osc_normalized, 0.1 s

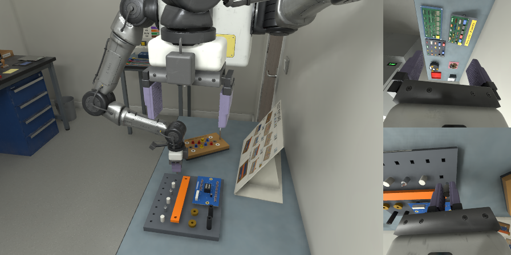R 107 -96 78, 0 0 -100, -98 -21 0, 14. L 609 89 607, 0 0 -100, 0 100 0, 94. Base. Camera 948 179 779, -84 -21 -50, -24 97 0

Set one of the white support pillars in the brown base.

[-0.128, 0.015, 0.012, 0.000, 0.000, 0.000, 0.82, 0.000, 0.000, 0.000, 0.000, 0.000, 0.000, -1.00, 0.000, 0.000, 0.000]
